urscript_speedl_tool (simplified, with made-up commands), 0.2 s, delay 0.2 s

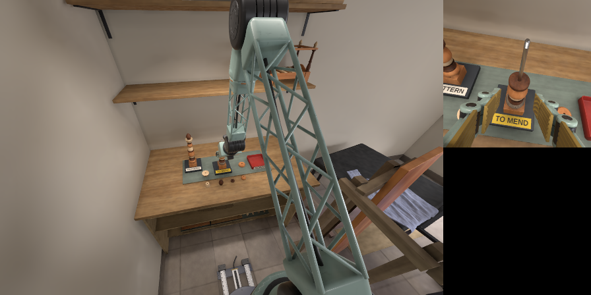R 16 714 804, -14 77 63, 97 0 22, 64. Base. Camera 934, 0 63 78, 100 0 0

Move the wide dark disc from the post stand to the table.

speedl(in_tool([0.044, 0.001, 0.049, 0.00, 0.00, 0.00]), a=5)
rq_move(163)
set_base([0.000, 0.000, 0.00])
